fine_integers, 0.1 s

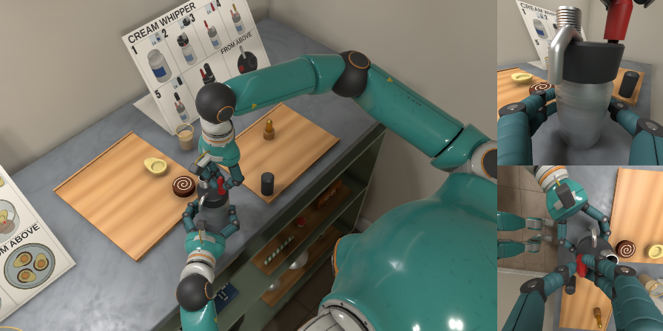R 451 114 174, 1 1 -100, 97 25 1, 5, tips 0 -12 145, 12 10 146, -12 10 147. L 476 128 55, 65 -73 -19, -75 -67 0, 65, tips 0 44 145, 12 -38 146, -12 -38 146. Base. Camera -25 463 963, 47 -42 -78, -67 -74 -1
45070,11367,17414,19174,24875,121,510,0,-1219,14513,1151,1007,14637,-1152,997,14679,47580,12757,5478,19044,-8510,15754,6470,0,4406,14517,1151,-3775,14633,-1152,-3771,14638,0,0,0

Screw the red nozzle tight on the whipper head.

45066,11506,17414,23192,21159,117,0,0,-701,14327,1152,614,14434,-1151,520,14501,47589,12772,5425,19052,-8527,15725,4973,0,1572,13995,1152,-1555,14122,-1151,-1492,14160,-5,-8,0
